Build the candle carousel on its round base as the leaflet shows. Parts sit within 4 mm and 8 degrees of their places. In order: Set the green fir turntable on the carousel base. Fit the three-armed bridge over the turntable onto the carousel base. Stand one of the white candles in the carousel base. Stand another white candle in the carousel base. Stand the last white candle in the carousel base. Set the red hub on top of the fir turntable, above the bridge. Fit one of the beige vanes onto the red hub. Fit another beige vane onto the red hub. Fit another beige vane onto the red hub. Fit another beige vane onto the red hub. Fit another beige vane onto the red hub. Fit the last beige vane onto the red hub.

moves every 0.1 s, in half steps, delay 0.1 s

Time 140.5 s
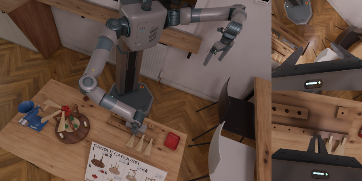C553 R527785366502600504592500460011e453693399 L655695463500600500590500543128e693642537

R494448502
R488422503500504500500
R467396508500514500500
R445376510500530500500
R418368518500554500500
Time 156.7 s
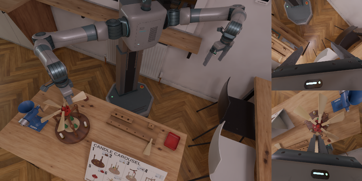C553 R427716383500600500442500581011e385669455 L654695463500600500590500543128e693643537

R500520502
R500510504
hold
R502500504
hold
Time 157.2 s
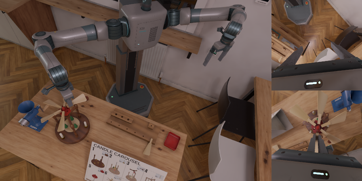C553 R426722383500600500443500582011e384669456 L654695463500600500590500543128e693643537

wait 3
R504498502
hold
hold
R502496504
hold
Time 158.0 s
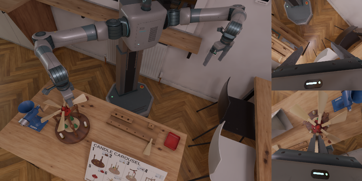C553 R427723383500600500443500582011e384669456 L654695463500600500590500543128e693643537

hold
R500498502
R496500502
R494502500
R492502499
R494502500
R496506500
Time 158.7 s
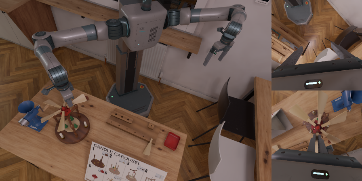C553 R426723383500600500443500582011e384669456 L654695463500600500590500543128e693643537

R498508502
R500510502
R500510504
R500512504
R500512504
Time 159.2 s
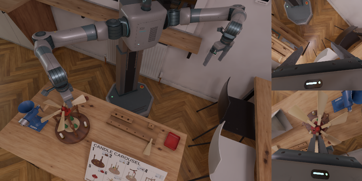C553 R425725383500600500443500582011e384669456 L654695463500600500590500543128e693643537

R500512502
R502512502
R502512502
hold
R500504502
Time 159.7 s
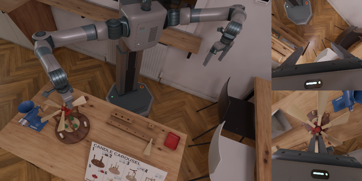C553 R425728383500600500443500582011e384669457 L654695463500600500590500543128e693643537

hold
hold
hold
R500498502
hold
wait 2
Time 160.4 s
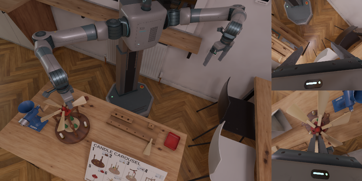C553 R425728383500600500443500582011e384669457 L654695463500600500590500543128e693643537

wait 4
R500498502500500500517
hold
hold
hold
R502496504
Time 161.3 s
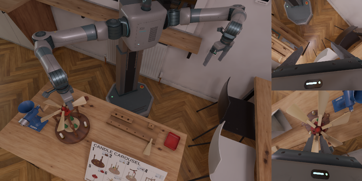C553 R425728383500600500443500582028e384669456 L654695463500600500590500543128e693643537

R502488504
R502476504
R500456504
R504442502
R514436501498498500500
R530438496500494500500
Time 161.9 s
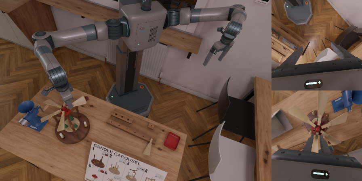C553 R425723383500600500443500582028e384669456 L654695463500600500590500543128e693643537

R559444490500486500500
R588450482500472500500
R622462475500450502500
R647474471500424502500
R663490468498398502500
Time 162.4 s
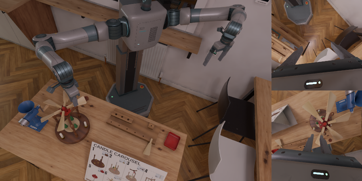C553 R437713380500600500433500574028e389667447 L654695463500600500590500543128e693643537

R671504467498378500500e584484392
R671518467498364500500e590488394
R671528467498358500500e598488397
R669536466498358498500
R669542466498356498500
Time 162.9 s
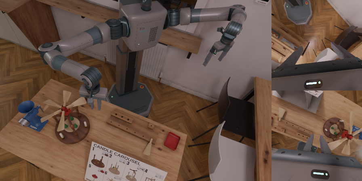C553 R469714372499600499400499504028e405664426 L654695463500600500590500543128e693642537

R667548468498356498500
R667552468498356498500
R665556470498356496500
R665558468498356496500e634524428
R661564470498356496500e637524434
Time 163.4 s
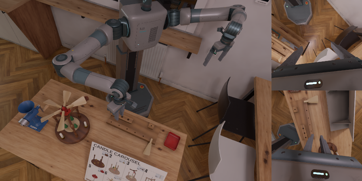C553 R499722366501600499433500426028e428666408 L654695463500600500590500543128e693643537

R659570470498356496500
R653580471498356496500
R647588471498358496500
R636600472500360496500
R624612475500370498500
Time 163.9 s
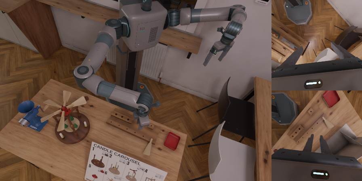C553 R533738359503600502533501406028e455672396 L655695463500600500590500543128e693642537

R606624480500388498500
R583628484498412498500
R557624490498438498500
R535612493498462498500
R516594495498480498500
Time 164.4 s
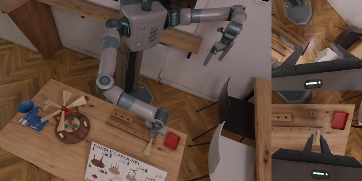C553 R553759354502600505586501449028e479684394 L655695463500600500590500543128e693642537

R506574498
R498552500498496500500
R498534500
R498520502
hold
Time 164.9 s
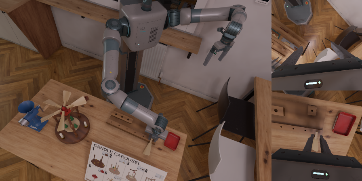C553 R556776354502600505592500461028e484692395 L655695463500600500590500543128e693642537

hold
hold
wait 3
R494498500
hold
hold
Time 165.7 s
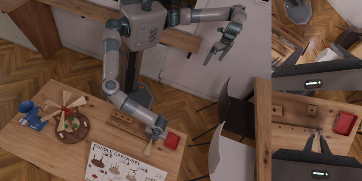C553 R556777353502600505592500461028e484693395 L655695463500600500590500543128e693642537

hold
hold
R496508502
R496518500
R494532500
R494540500
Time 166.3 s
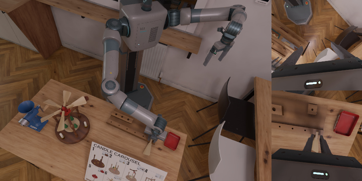C553 R556779353502600505592500461028e484693395 L655695463500600500590500543128e693642537

R496538502
R496530502
hold
R498508502
hold
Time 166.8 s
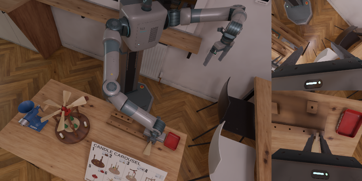C553 R555785353502600505592500461028e485697396 L655695463500600500590500543128e693642537

hold
hold
R498498502500500500480
hold
hold
hold
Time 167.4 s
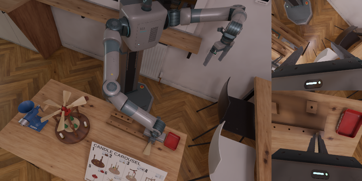C553 R555786353502600505592500461011e485697396 L655695463500600500590500543128e693642537

R498496502500500500496
R498486502
R498472502
R494448502500502500500
R490422503500506500500
R471394506500522500500
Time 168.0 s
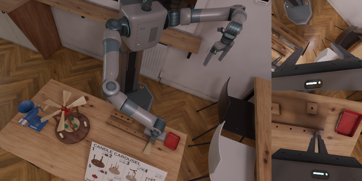C553 R555782353502600505592500461011e484695396 L655695463500600500590500543128e693642537

R451376508500540500500
R427370513500570500500
R411376513500594500500e396436500
R405388515500612500500e395444506
R405402515500620500500e401448511
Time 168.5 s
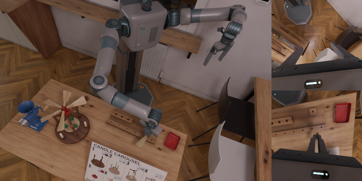C553 R544758355503600502570500429011e470684394 L655695463500600500590500543128e693643537

R407414515502624500500
R405420515502626500500
R403426515502628502500
R403428515502628502500
R400430517502628502500
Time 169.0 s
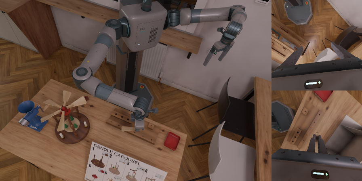C553 R526742357504600500494500400011e449675398 L655695463500600500590500543128e693643537

R400430517502626502500
R399432517502626502500
R399434517502626502500
R397436516502626502500e427472539
R396438518502628502500e431474539
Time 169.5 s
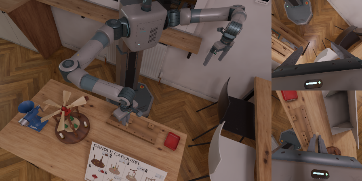C553 R506729360502600498420500440011e433670404 L654695463500600500590500543128e693643537

R394438518502628500500e433474541
R394442518502628500500e437480541
R394442518502626500500e439480544
R394444520502626500500
R392446520502626500500
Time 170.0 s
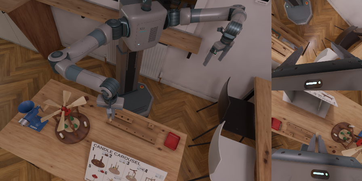C553 R486717363500600498402501521011e419665413 L654695463500600500590500543128e693643537

R390450520502626500500
R388456520502626500500
R386460520502626500500
R386468522502626500500
R384476522502624500500
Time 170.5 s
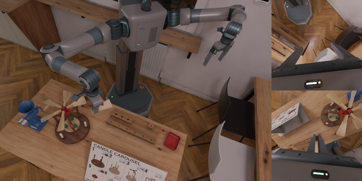C553 R464708367500600499452501588011e407664424 L654695463500600500590500543128e693643537

R378490521502620500500
R374502521500610500500
R372520523500594500500
R378532523500574500500
R398544521500550500500
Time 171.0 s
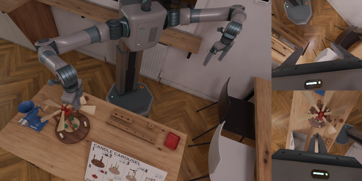C553 R440708371500600500525500597011e395666437 L654695463500600500590500543128e693643537

R425550514500532500500
R453554509
R477554506
R492544503
R500532504
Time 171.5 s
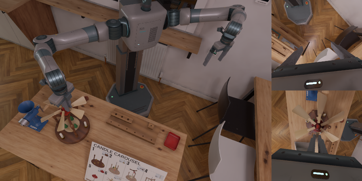C553 R428718373501600500543499590011e389668447 L654695463500600500590500543128e693643537

R500518504
R500510504
hold
hold
hold
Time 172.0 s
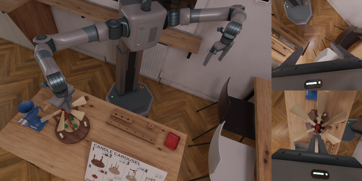C553 R427722373500600500543500590011e388669448 L654695463500600500590500543128e693643537

hold
hold
hold
R504496504
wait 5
R498500504
R496502504
R494502506
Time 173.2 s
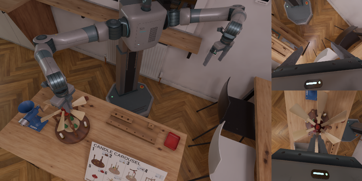C553 R428722373501600500543500591011e388669448 L654695463500600500590500543128e693643537

R494504506
R496506506
R498508504
R500510502
R500510502
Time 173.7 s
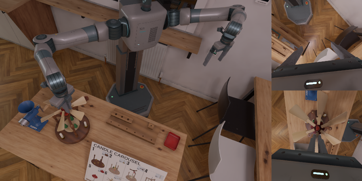C553 R426724374501600500543500590011e388669449 L654695463500600500590500543128e693643537

R500512502
R500512504
R502512504
R502512504
R502512502
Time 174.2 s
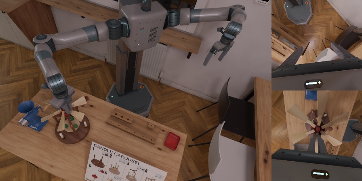C553 R426726374501600500543500590011e388669449 L654695463500600500590500543128e693643537

R502510502
hold
R500498502
hold
hold
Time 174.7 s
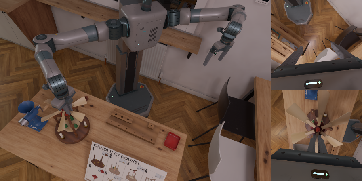C553 R427728374500600500543500590011e388669449 L654695463500600500590500543128e693643537

hold
hold
hold
R502498504500500500517
hold
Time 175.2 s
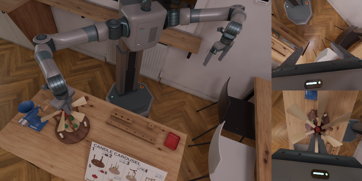C553 R426728374500600500543500590013e388669449 L654695463500600500590500543128e693643537

hold
hold
R502494502
R502486502
R502474502
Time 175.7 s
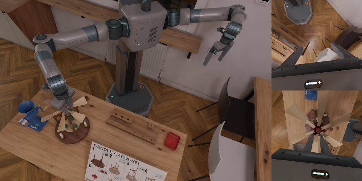C553 R426728374500600500543499590028e388669449 L654695463500600500590500543128e693643537

R500454502
R500438504
R495432512
R486434527
R472440550
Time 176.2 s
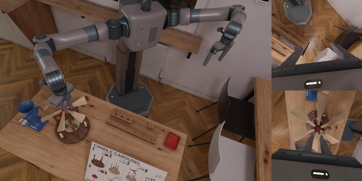C553 R426719374501600500543500591028e388668449 L654695463500600500590500543128e693643537

R456446575
R438454604
R425460625
R420468636
R422472635e460484639
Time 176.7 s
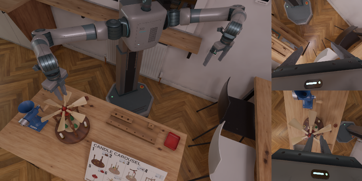C553 R416709391500600500543500590028e382668462 L654695463500600500590500543128e693643537

R429476623e468468636
R438478606e479446623
R452484585e488442603
R463490565e496442582
R477498544e500454556
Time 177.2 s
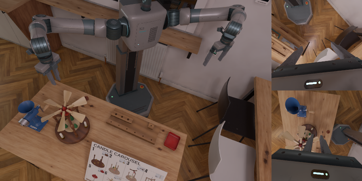C553 R404706411501600500543500590028e376662488 L654695463500600500590500543128e693643537

R486506527e501466536
R493508512e503472518
R498508506e503474508
Re502484504
hold
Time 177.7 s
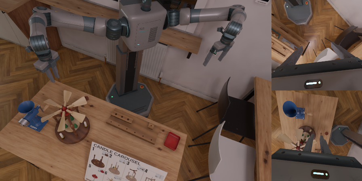C553 R401707416500600500543500591028e376655496 L654695463500600500590500543128e693643537

hold
hold
hold
hold
hold
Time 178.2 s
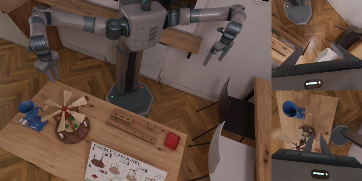C553 R401707416500600500543500590028e376654497 L654695463500600500590500543128e693643537

hold
hold
hold
hold
hold
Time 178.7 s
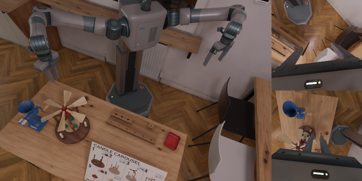C553 R401707416500600500543500590028e376654496 L654695463500600500590500543128e693643537

done
